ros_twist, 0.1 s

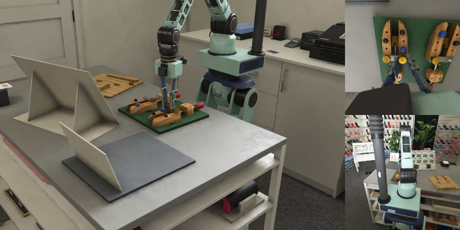R 532 155 72, -1 0 -100, 26 -97 0, 24. Base. Camera 1462 1218 638, -61 -68 -40, -75 66 1

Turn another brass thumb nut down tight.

twist: {linear: {x: 0.002, y: -0.006, z: 0.001}, angular: {x: 0.00, y: 0.01, z: -0.18}}
gripper: {position: 0.013}
cmd_vel: {linear: {x: 0.000, y: 0.000}, angular: {z: 0.00}}
